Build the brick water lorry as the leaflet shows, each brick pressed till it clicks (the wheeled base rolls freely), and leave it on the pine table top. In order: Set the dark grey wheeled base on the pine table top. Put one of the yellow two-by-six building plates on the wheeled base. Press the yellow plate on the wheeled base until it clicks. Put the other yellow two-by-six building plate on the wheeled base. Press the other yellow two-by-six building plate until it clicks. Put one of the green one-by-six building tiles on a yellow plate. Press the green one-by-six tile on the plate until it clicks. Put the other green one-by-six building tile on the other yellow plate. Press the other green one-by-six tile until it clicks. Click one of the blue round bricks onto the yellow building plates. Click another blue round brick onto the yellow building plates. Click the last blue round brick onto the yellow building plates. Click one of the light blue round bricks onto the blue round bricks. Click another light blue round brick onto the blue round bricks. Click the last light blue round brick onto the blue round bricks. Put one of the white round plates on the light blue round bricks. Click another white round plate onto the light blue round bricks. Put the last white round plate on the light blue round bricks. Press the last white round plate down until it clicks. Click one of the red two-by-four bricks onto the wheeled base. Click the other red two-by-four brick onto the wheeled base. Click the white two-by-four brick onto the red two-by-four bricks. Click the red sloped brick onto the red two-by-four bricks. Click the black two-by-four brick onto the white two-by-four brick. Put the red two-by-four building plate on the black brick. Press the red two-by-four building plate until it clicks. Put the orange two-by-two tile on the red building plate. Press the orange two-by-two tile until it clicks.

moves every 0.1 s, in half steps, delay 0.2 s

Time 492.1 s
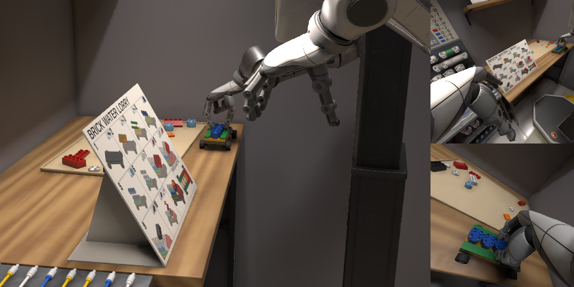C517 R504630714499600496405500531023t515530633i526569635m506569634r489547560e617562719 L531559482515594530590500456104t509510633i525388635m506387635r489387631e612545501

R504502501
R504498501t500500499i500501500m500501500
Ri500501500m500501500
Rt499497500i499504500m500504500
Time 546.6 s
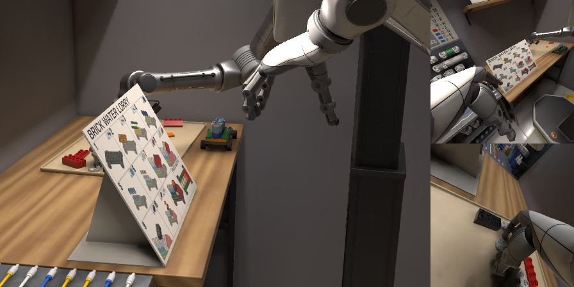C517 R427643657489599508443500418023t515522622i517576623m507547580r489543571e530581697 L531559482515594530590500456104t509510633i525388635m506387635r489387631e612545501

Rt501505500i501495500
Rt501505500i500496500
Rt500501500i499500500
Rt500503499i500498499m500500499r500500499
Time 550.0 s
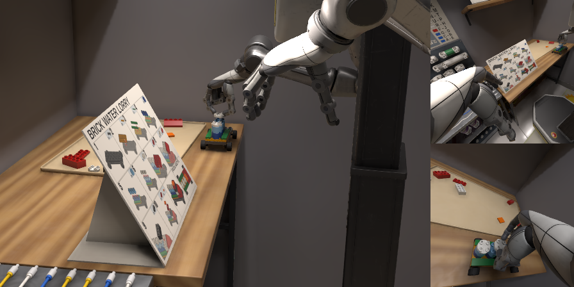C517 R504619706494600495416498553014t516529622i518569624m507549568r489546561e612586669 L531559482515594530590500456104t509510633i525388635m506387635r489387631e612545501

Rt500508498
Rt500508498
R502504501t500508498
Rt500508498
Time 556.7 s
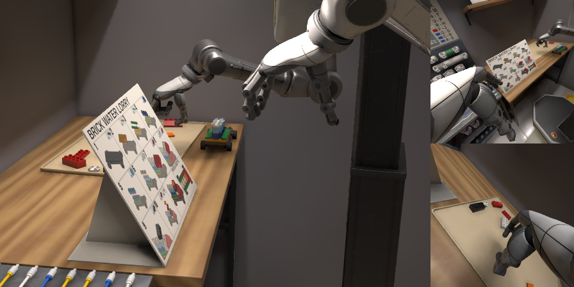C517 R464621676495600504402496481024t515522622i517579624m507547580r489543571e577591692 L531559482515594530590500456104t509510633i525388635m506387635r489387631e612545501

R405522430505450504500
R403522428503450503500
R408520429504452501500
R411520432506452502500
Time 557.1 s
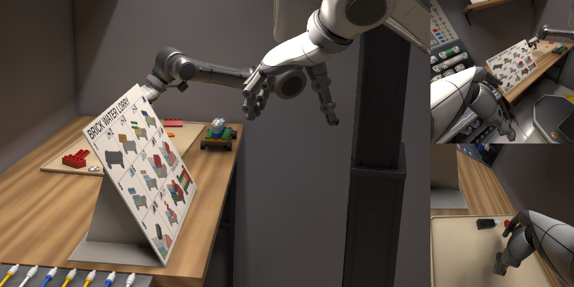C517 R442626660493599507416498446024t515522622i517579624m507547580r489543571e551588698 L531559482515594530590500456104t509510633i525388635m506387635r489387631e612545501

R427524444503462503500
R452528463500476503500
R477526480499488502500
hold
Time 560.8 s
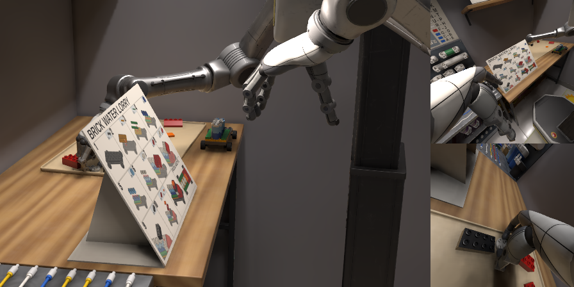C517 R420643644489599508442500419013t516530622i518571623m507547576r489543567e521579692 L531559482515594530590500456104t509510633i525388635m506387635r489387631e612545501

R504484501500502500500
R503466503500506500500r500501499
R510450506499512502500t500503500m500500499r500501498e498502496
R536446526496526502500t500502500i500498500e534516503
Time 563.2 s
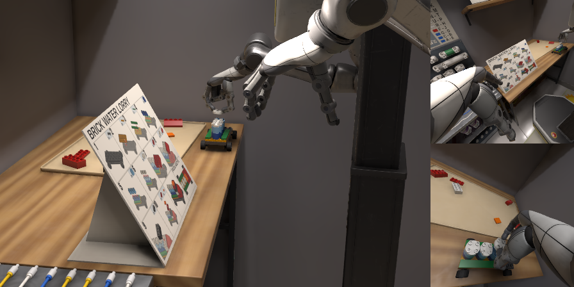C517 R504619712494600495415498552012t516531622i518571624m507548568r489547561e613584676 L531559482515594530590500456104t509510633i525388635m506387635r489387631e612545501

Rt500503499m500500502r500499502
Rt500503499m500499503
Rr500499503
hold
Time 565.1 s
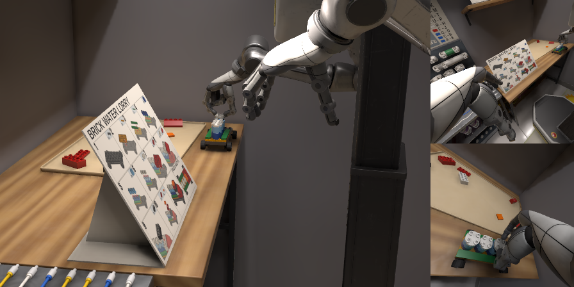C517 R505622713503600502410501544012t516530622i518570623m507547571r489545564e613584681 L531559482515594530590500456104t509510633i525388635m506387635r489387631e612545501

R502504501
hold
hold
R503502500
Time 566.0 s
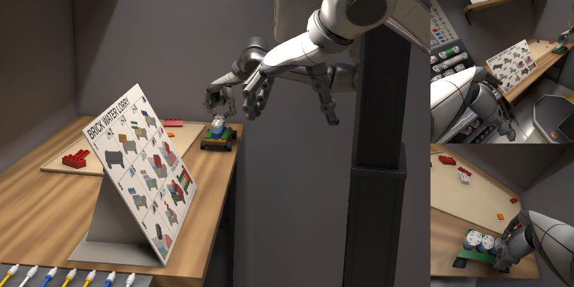C517 R505623712503600502410501544012t516530622i518570623m507547571r489545564e613584680 L531559482515594530590500456104t509510633i525388635m506387635r489387631e612545501

R504506501t501506499i500496499
R507506501m500501499r500501499
Rt501507499i501495498m500501498r500501498
R503506503t501507499i501493498m500500497
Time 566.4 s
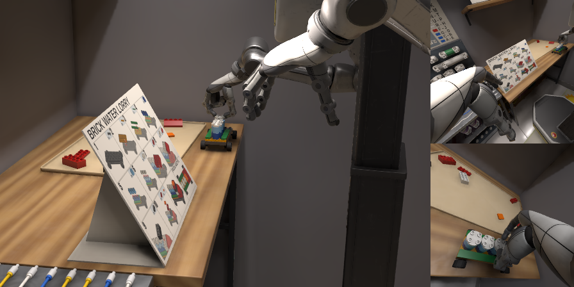C517 R505623713503600502410501544012t516530622i518570623m507547572r489545564e613584680 L531559482515594530590500456104t509510633i525388635m506387635r489387631e612545501

R502506501i501492497m500500497r500501498
Rt501508498
Rt501508498m500501499r500501498
hold
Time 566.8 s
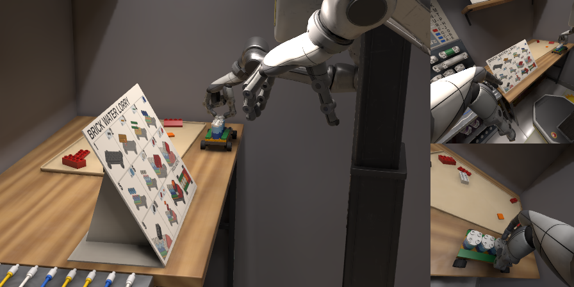C517 R505623713503600502410501544012t516531622i518570623m507548569r489546562e613584680 L531559482515594530590500456104t509510633i525388635m506387635r489387631e612545501

Rt501509498i501491497
R503514503t502511497i502489496
R503520503t501512497
R503526500t502512497
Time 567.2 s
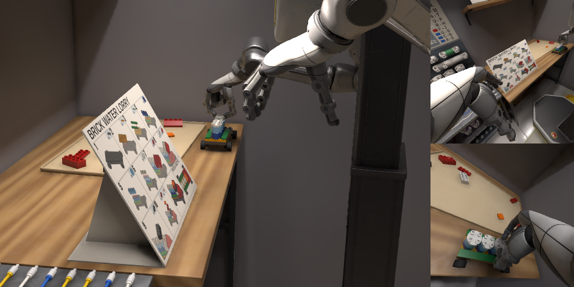C517 R505623712503600502410501544013t516531622i518570623m507549568r489547560e613584680 L531559482515594530590500456104t509510633i525388635m506387635r489387631e612545501

R503530500500500500500t501513497
Rt501510498i501492498
R506528502t500507500i500497500m500499501r500499502
Rt500506500m500499503r500498503
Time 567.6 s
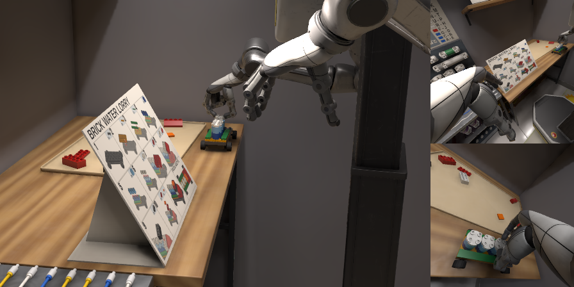C517 R505623712502600503410500544014t516529621i518570622m507549568r489547560e613584680 L531559482515594531590500456104t509510633i525388635m506387635r489387631e612545501

Rm500499504r500498504
Rt500506501r500499503
R504512501t500502500i500498501m500500499r500501500
R506504500t500500499i500500501m500500497r500501498
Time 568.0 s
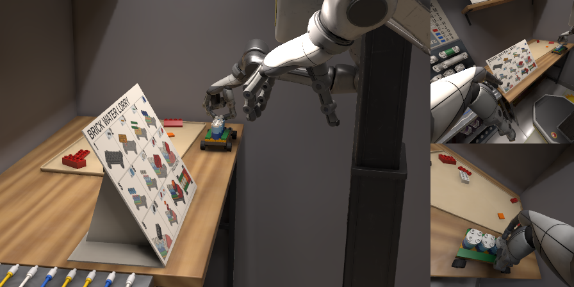C517 R504625713502600503410500544013t516529621i518570621m507548571r489545563e613584679 L531559482515594530590500456104t509510633i525388635m506387635r489387631e612545501

R506498502t500500498
R506492502t500499499i500501500
R504484501t500498499r500500499
R503478500t500497500i500502499
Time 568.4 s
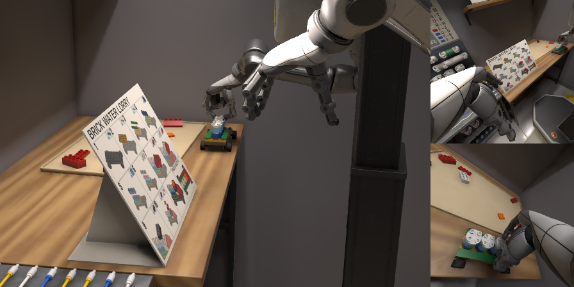C517 R505624713502600503410501544014t516529621i518571622m507548569r489546562e613584679 L531559482515594530590500456104t509510633i525388635m506387635r489387631e612545501

R502484501t499498501i499504501m500500504r500499503
Rt499498501i499504501m500500506r500499506
Ri499504501m500500507r500498507
Rt500499501i500502501m500500507r500499506
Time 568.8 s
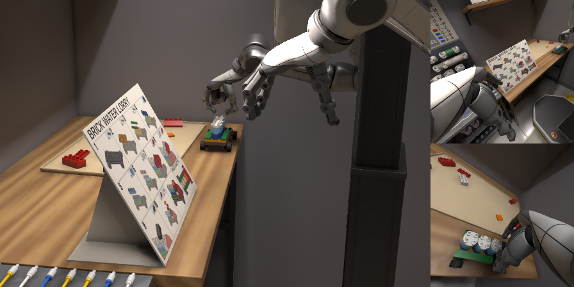C517 R505620712502600503410501544018t516526620i518573622m507547569r489546562e613584681 L531559482515594530590500456104t509510633i525388635m506387635r489387631e612545501

Rm500500506r500499505
R504502501499496502500t500503501i500496501
R503502503499490502500t500504500r500500501
R503504503499488502500t501505500i501495500
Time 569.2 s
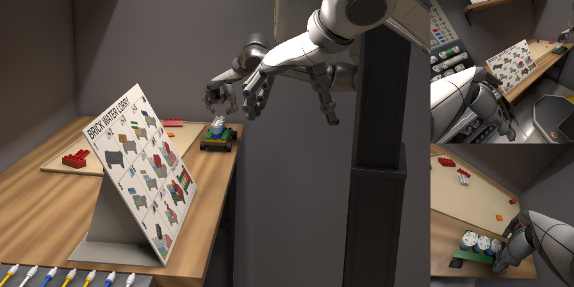C517 R505620713502600503410501544021t515525622i517577623m507547579r489544570e613584681 L531559482515594530590500456104t509510633i525388635m506387635r489387631e612545501

R503506503499486502500t501505500i501495500
R503504503499486502500t501504500i501495500
R503504503497486500500t500504500i500495500
R503504503497486500500t501504500i500495500
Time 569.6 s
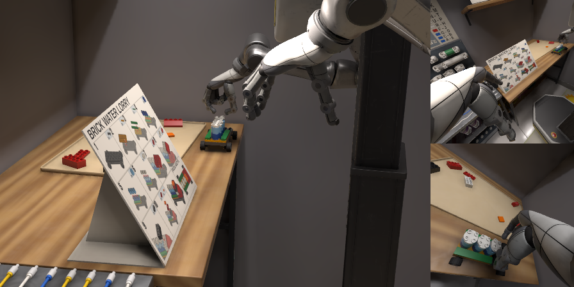C517 R505620713501600502407500536013t516530622i518571624m507547580r489544571e615582685 L531559482515594530590500456104t509510633i525388635m506387635r489387631e612545501

R502504501499486502500t501504500i501495500
R503504503499488502500t501504500i501495500
R503504503499488502500t501504501i501495500
R503502503499486502500t501504501i500495500
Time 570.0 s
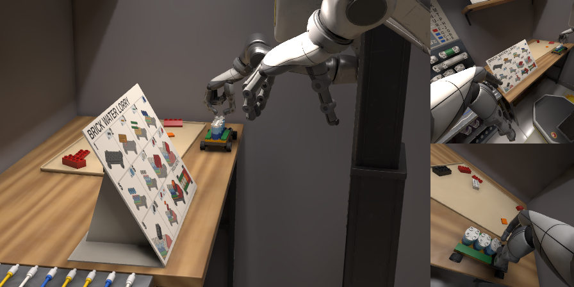C517 R505620713501600501403501526005t517535622i519565624m507547580r489544571e617579691 L531559482515594530590500456104t509510633i525388635m506387635r489387631e612545501

R503504503499486502500t501505500i500495500
R503504503499490502500t501506500i500495500
R502504501t501506500i500496500
R502512501t500501499i500498499
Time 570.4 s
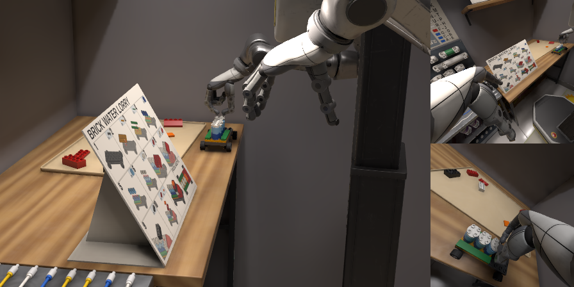C517 R505621713500600501401500516000t518540623i519560624m507547580r489544571e618576696 L531559482515594530590500456104t509510633i525388635m506387635r489387631e612545501

R502524501t501508496i502491495m500500498r500500499
R502528501t501510496i502489494m500500496r500500497
R504532501t502519493i504482490
R506530502498500499500t503526488i505477485m500500497r500500497
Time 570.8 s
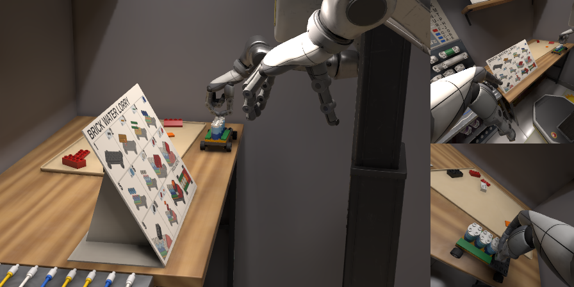C517 R504623713500600501401500515000t519543622i520556623m507547580r489544571e618576697 L531559482515594530590500456104t509510633i525388635m506387635r489387631e612545501

Rt503525488i505478485m500500497r500500497
Rt503525489m500500497r500500497
Rt503525489m500500497r500500497
R507528501t503525490m500500497r500501497
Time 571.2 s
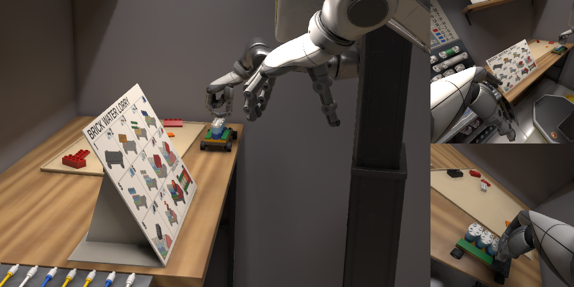C517 R504623713499600501401499514000t519544620i520554621m507547575r489544567e618576697 L531559482515594531590500456104t509510633i525388635m506387635r489387631e612545501

R507524501t503524490i505479487
R507512501t501514495i502489493m500500501r500500501
R507496504t498496500i499507500m500498504r500499505
R506480502t497484502i497519502m500498505r500499506
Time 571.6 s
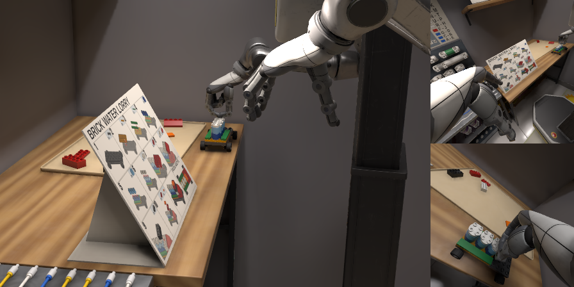C517 R504623713499600501401499514000t519544620i520554621m507548572r489544564e618576697 L531559482515594531590500456104t509510633i525388635m506387635r489387631e612545501

R504464501t497483502i497518502m499500507r500500506
R503460500m499500503e480504514
R503464500m500501503r500500502e478506516
R503478503m500501501
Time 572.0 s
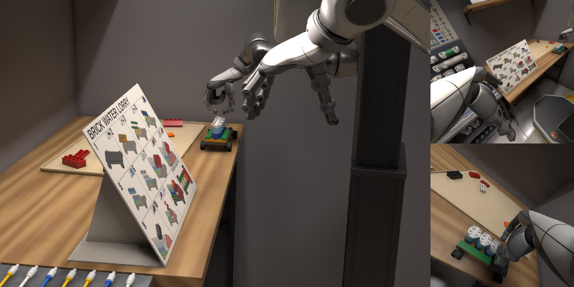C517 R504619713500600500401500515008t517533622i518569623m507546577r489543569e618575699 L531559482515594530590500456104t509510633i525388635m506387635r489387631e612545501

R503494503
hold
hold
Ri500501500
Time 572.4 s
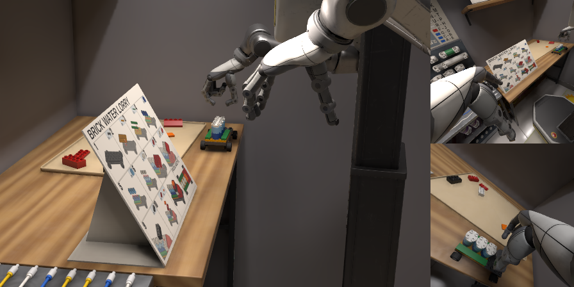C517 R505613713500600500401500515016t516528622i518573624m507547580r489543571e618574700 L531559482515594530590500456104t509510633i525388635m506387635r489387631e612545501

Rt499497504i500506505m500500506
Rt497486510i501518511m499503523
Rt494472511i504530511m499526546
Rt494468507i505531505m500552547
Ri506517501m501561531
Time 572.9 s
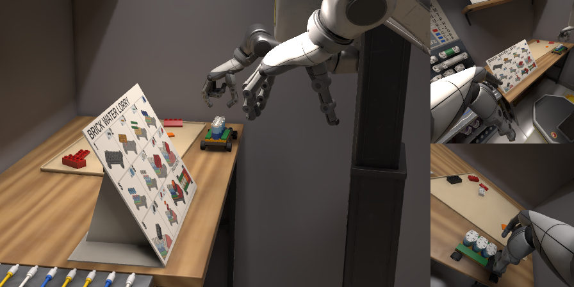C517 R505614713500600500401500515031t514520630i518586633m506547595r489543571e618574700 L531559482515594530590500456104t509510633i525388635m506387635r489387631e612545501

Ri505508499m501536510
Rt499495499m501520501
hold
R498504499t500502500i500499500m500498499
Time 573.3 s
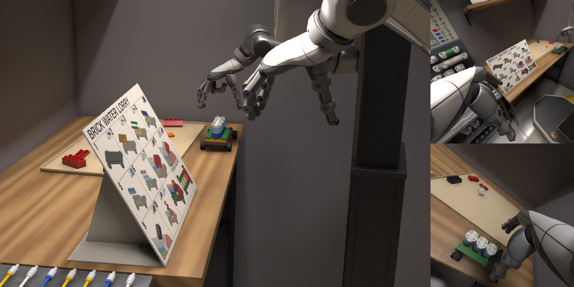C517 R505614713500600500401500515100t509492634i525611635m506606636r489543571e618574700 L531559482515594530590500456104t509510633i525388635m506387635r489387631e612545501

R481504488497504503500t501507500i500496500m500493499
R457502476495508503500t501507501i500493500m500490500
R429502459493510502500t501506500i501494499m500496500
R410504448492512503500t500502500i500500499m500499500
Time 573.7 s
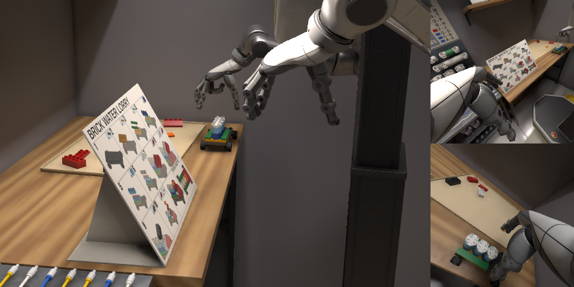C517 R501614711499600499401499517094t510495634i525605637m507605635r489543571e616576699 L531559482515594530590500456104t509510633i525388635m506387635r489387631e612545501

R399508443490514505500t501513501i500502500m500494500r500500498
R396514440489516506500t500501500i500500499m500498500r499500500
R395518437489516506500t500504500i500499499m500498500r499500500
R397520439490516505500t500512500i500493500m500494500r500500499
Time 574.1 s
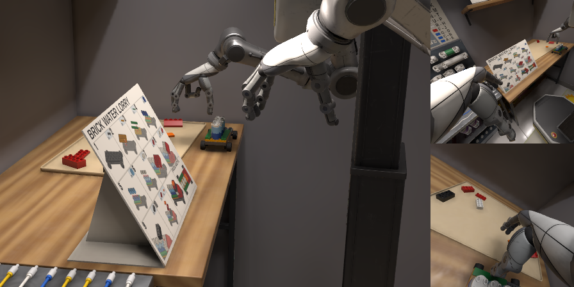C517 R481615700496600492403498526082t511504634i525604636m507600635r489544571e597587692 L531559482515594530590500456104t509510633i525388635m506387635r489387631e612545500

R397520439490516505500t500498500i500499500m500501500r501500500e385518468
R395520437489516506500i500499500e391504500
R397520439489516506500r500500501e392496514
R398522440489516506500e390492513
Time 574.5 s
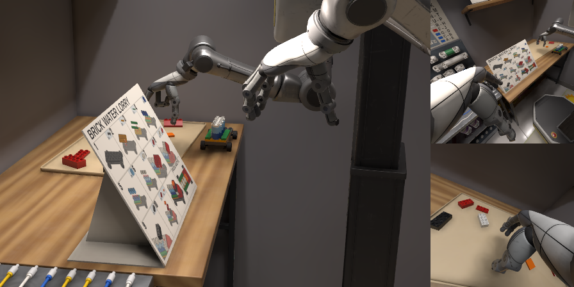C517 R457619685492599485407498538075t511508635i525600636m507597635r489543570e574594682 L531559482515594530590500456104t509510633i525388635m506387635r489387631e612545501

R398522440489516506500e386484520
R397520439489516506500e385476516
R397520441489516506500e380468515
R397520441489516506500e378462505
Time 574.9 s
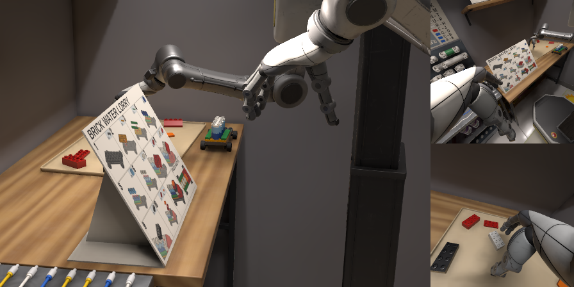C517 R434623671487597479413499549083t510501634i525601635m507600635r489543571e554592685 L531559482515594530590500456104t509510633i525388635m506387635r489387631e612545501

R403522444489514506500e378456502
R412522449489514506500e384450502
R437528466493510505500e410458496
R465530482496506505500e441472483
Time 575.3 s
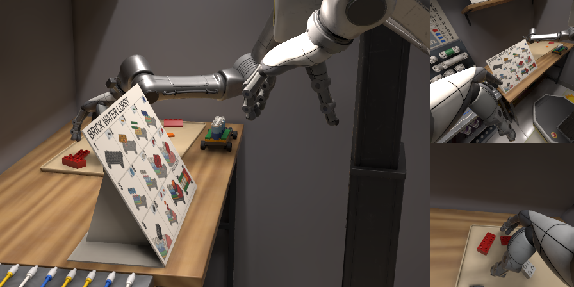C517 R412627658481594473419500558083t510501634i525601635m507600635r489543571e531585686 L531559482515594530590500456104t509510633i525388635m506387635r489387631e612545501

R488520495e468486482
R502508501499500502500
hold
hold
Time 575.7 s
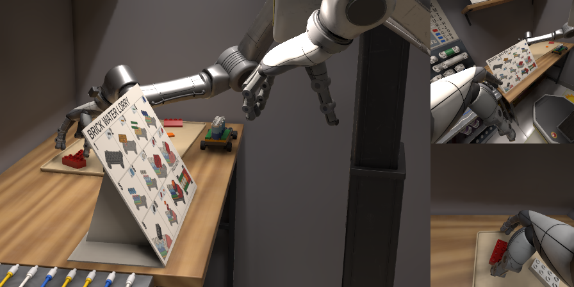C517 R404632654478593472421500561083t510501634i525601635m507600635r489543571e520580686 L531559482515594530590500456104t509510633i525388635m506387635r489387631e612545501

hold
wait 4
R503498503
hold
hold
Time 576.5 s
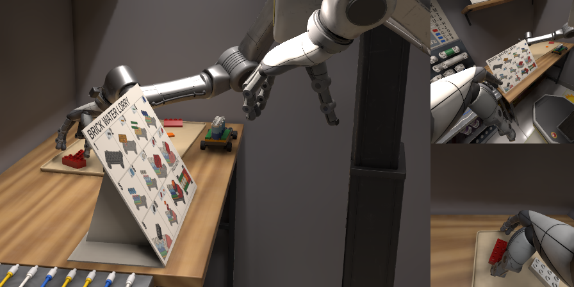C517 R404632654478593472421500561083t510501634i525601635m507600635r489543571e521581686 L531559482515594530590500456104t509510633i525388635m506387635r489387631e612545501

R503500500
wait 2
R504514501t500502500i500497500m500496500
R504528501t501503500i500495500m500495500
R504532501i500495500m500495500
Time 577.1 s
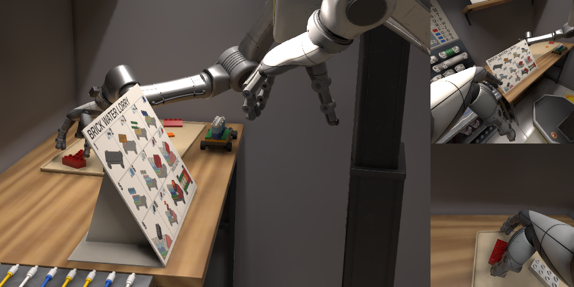C517 R404632654478593472421500561083t510501634i525601635m507600635r489543571e520581686 L531559482515594530590500456104t509510633i525388635m506387635r489387631e612545501

R504526501t501503500i500495500m500495500
R506518500t501503500i500495500m500495500
R503512500t501503500i500495500m500495500
Rt501504500i500495500m500495500
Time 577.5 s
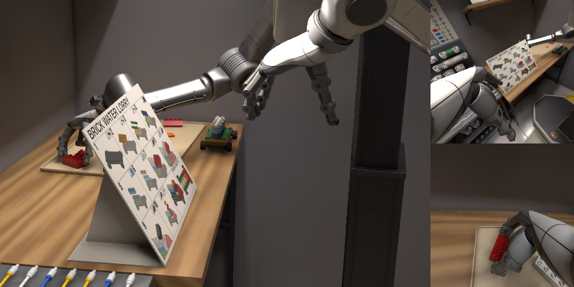C517 R404638654478593472421500561073t511505634i525594635m507594635r489543571e521581684 L531559482515594530590500456104t509510633i525388635m506387635r489387631e612545501

Rt501504500i500495500m500495500
Rt501504500i500495500m500495500
Rt501504500i500495500m500495500
R504500501t500499500i500495500m501500500
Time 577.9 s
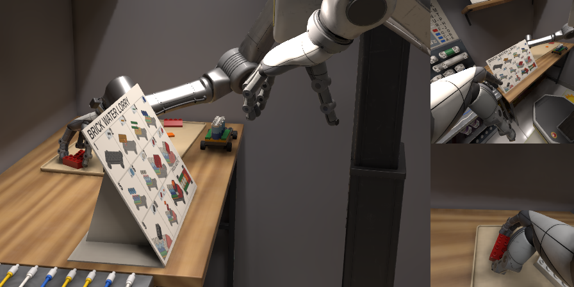C517 R404639654478593472421500561062t512509634i525588635m507587635r489543571e521581683 L531559482515594530590500456104t509510633i525388635m506387635r489387631e612545501

Rt500508500i500497500m500497500
Rt502524498i499491499m500490498r500500497
Rt503539493i499485498m499483496
Rt503540491i498482496m499482494r500500497
Rt503541490i498479496m499479494r500500497
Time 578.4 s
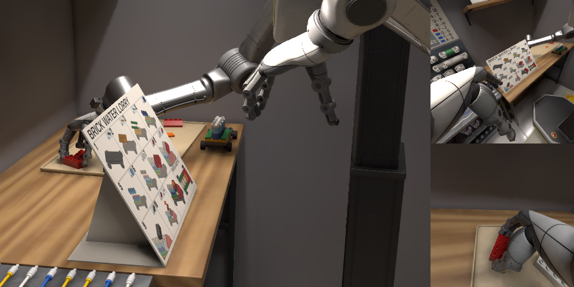C517 R404639654478593472421500561059t512511634i526586636m507586635r489544570e521581683 L531559482515594530590500456104t509510633i525388635m506387635r489387631e612545501

Rt503540491i498478496r500500497
R504496501t503540490r500500497
R504476501500498500500t503540490r500501497
R509454505t503540490i498479496r500501497
R534444522500494500500t503540490r500501497e508492542
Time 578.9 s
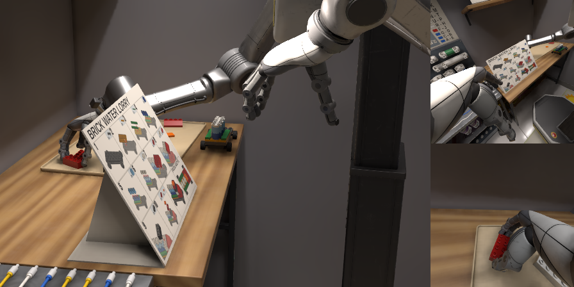C517 R404639654478593472421500561057t512512634i526585635m507585635r489544565e521581683 L531559482515594530590500456104t509510633i525388635m506387635r489387631e612545501

R565448544500488500500t503540490
R590464561498486499500t503540490r500501498
R602478569498486499500t503540490
R606484570498484499500t503540490r500502499e579486586
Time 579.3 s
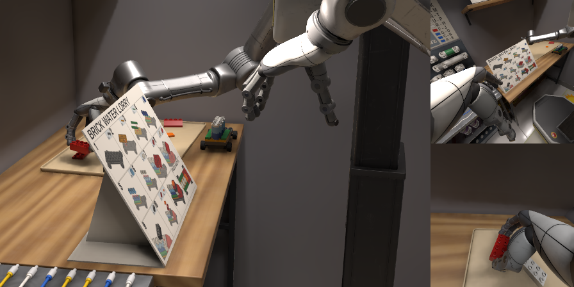C517 R411628658479593471418499557057t512512634i525585635m507585635r489545562e527582693 L531559482515594531590500456104t509510633i525388635m506387635r489387631e612545501

R606484570498484499500t503540490e579476588
R607486573498484499500t503540490e582468585
R607486573498484499500t503540490e582458583
R608486571498486499500t503540490e582448580
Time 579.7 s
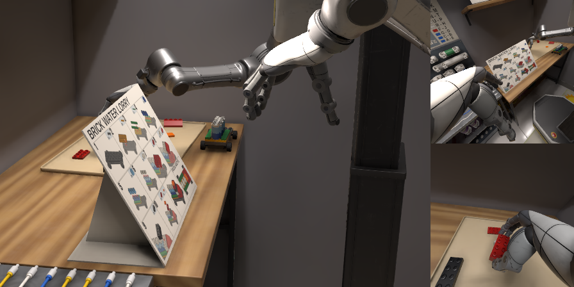C517 R433623673482593469413500549057t512512634i525585635m507585635r489547560e548580712 L531559482515594530590500456104t509510633i525388635m506387635r489387631e612545501

R608486571498486499500t503540490e583438576
R608486571498484499500t502540491e583428573
R607486573500484500500t502540491e578418569
R607486573498486499500t502540490
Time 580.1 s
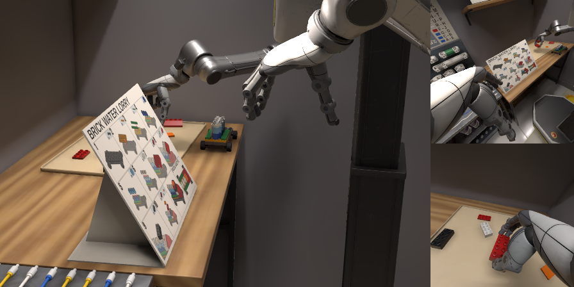C517 R455619688486593467408500539057t512512634i525585635m507585635r489547560e571570729 L531559482515594530590500456104t509510633i525388635m506387635r489387631e612545501

R607486573498486499500t502540490
R607490573498484499500t502540490
R608494571498484499500t502540490
R605498568497486500500t502540490
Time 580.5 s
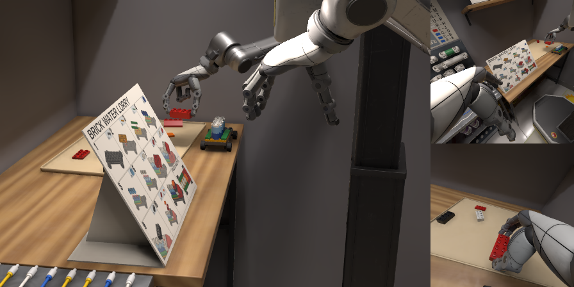C517 R478615703490593466404500529057t512512634i525585635m507585635r489547560e591550742 L531559482515594530590500456104t509510633i525388635m506387635r489387631e612545501

R598504565499488502500t502540490
R577512552500492500500t502540490
R552518535t502540490
R527514518t502540490
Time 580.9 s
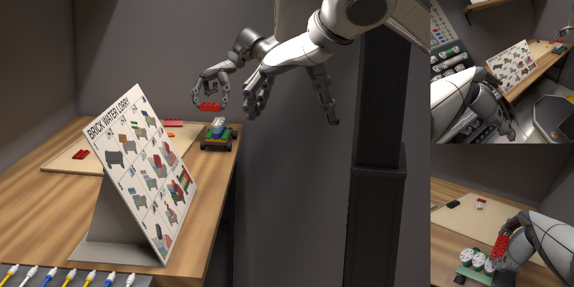C517 R499614717493593464402499518057t512512634i525585635m507585635r489547560e606527748 L531559482515594530590500456104t509510633i525388635m506387635r489387631e612545501

Rt502540490
Rt502540490
Rt502540490
Rt502540490
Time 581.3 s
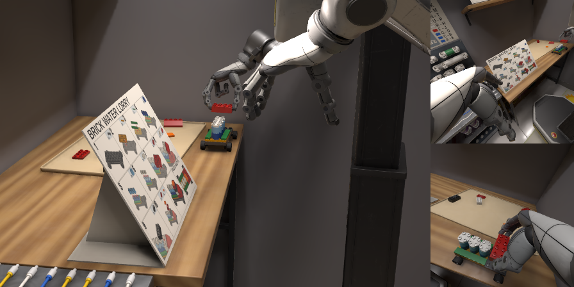C517 R506616722494593464401500517057t512512634i525585635m507585635r489547560e609523748 L531559482515594530590500456104t509510633i525388635m506387635r489387631e612545500

Rt501540490
Rt501540490
R503504500t501540490
Rt501540490
Rt501540490
Rt501540490
Rt501540490
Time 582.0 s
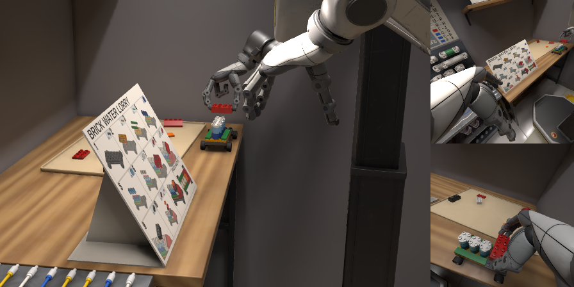C517 R506617722494593464401500517057t512512634i525585635m507585635r489547560e609523748 L531559482515594530590500456104t509510633i525388635m506387635r489387631e612545500

Rt501540490
Rt501540490
Rt501540490
Rt501540490
Rt501540490
Rt501540490
Rt501540490
R504514498t501540490
R501534496498498499500t500540490
R500550494t500540490
R501556496t500540490m500480494
R504548498t500540490
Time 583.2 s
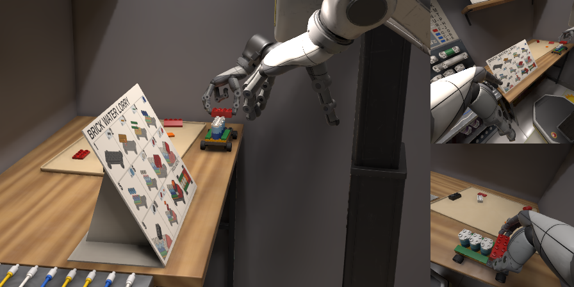C517 R505621721495593464401501516057t512512634i525585635m507585635r489547560e608525747 L531559482515594530590500456104t509510633i525388635m506387635r489387631e612545500

R503528500t500540490
R504516498t500540490
R503512497t500540490
R503508500t500540490
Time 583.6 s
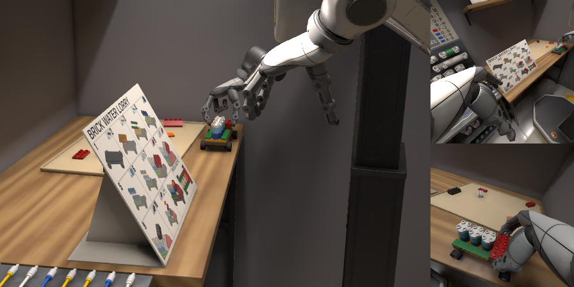C517 R505629720495593464401501516057t512512634i526585635m508585635r489547560e606533745 L531559482515594530590500456104t509510633i525388635m506387635r489387631e612545500

R503506500t500540490
Rt500540490
Rt500540490
Rt500540490
